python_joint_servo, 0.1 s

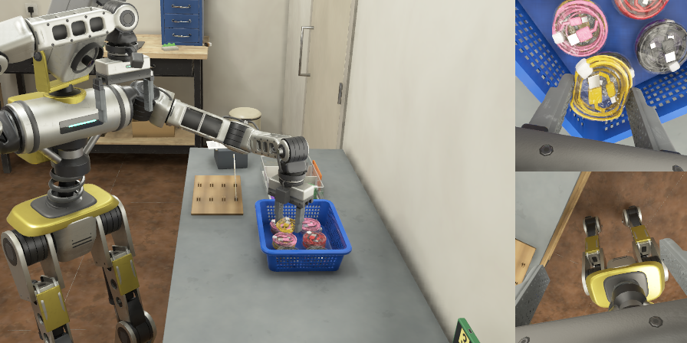R joints 140 11 -90 93 -40 97 -95, 278 22 419, 0 0 -100, 0 -100 0, 110. L joints 59 44 -45 77 -117 105 -65, 519 333 107, 0 0 -100, 100 7 0, 52. Torso joints 448. Base. Camera 1290 -627 805, -62 67 -41, 72 69 4
right.servo_j([2.445, 0.193, -1.563, 1.615, -0.701, 1.690, -1.660])
right.gripper.move(0.110)
left.servo_j([1.035, 0.763, -0.790, 1.344, -2.041, 1.834, -1.132])
left.gripper.move(0.052)
torso.move(0.448)
base.move(0.000, 0.000, 0.000)

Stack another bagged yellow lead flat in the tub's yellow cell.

right.servo_j([2.445, 0.193, -1.563, 1.616, -0.701, 1.689, -1.660])
left.servo_j([0.972, 0.936, -0.781, 1.488, -1.941, 1.814, -1.127])
